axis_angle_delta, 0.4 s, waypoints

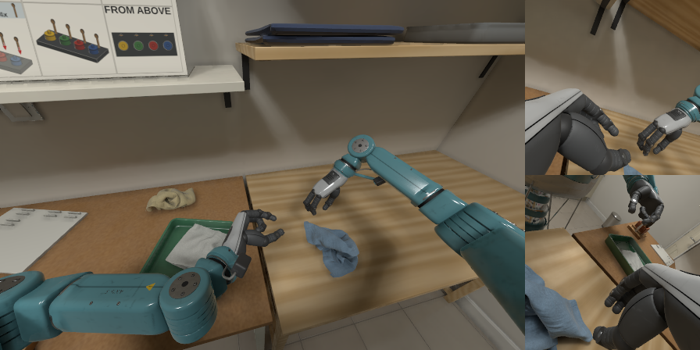R 514 -280 111, -1 4 -100, -15 99 4, 31, tips 15 24 124, 21 70 125, 4 70 125. L 421 -100 201, 18 -91 -38, -98 -17 -6, 13, tips 15 -27 124, 15 -67 126, 6 -44 75. Base. Head -12 38. Camera 178 -18 552, 77 -16 -62, -21 -98 0

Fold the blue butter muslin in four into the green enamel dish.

right position: 0.7 0.3 -8.9; rotation: -0.93 -0.27 0.24 2.3; gripper: 3.1; thumb: 0.0 0.0 0.0; index: 0.0 0.0 0.0; middle: 0.0 0.0 0.0
left position: -0.3 0.9 0.0; gripper: 1.3; thumb: 0.0 0.0 0.0; index: 0.0 0.0 -0.1; middle: 0.0 0.0 0.0
base: 0.0 0.0 0.0
head: -0.1 0.0
